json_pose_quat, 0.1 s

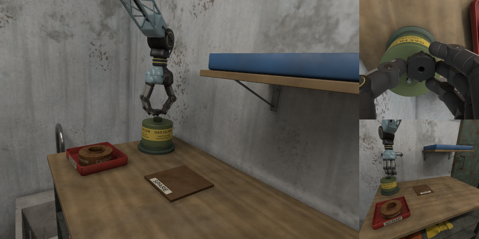R 848 159 192, -2 -1 -100, -95 31 1, 39, tips 0 -29 176, 30 22 176, 0 33 178, -30 22 177. Camera 360 -614 379, 60 76 -24, 79 -61 6
{"arm": {"position": [0.848, 0.159, 0.192], "rotation": [0.008, 0.588, -0.809, -0.002], "gripper": 0.039, "thumb": [0.000, -0.029, 0.176], "index": [0.030, 0.022, 0.176], "middle": [0.000, 0.033, 0.178], "ring": [-0.030, 0.022, 0.177]}}

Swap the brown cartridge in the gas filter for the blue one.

{"arm": {"position": [0.878, 0.196, 0.193], "rotation": [0.002, 0.623, -0.782, -0.003], "gripper": 0.024, "thumb": [0.000, -0.022, 0.174], "middle": [0.000, 0.021, 0.176]}}
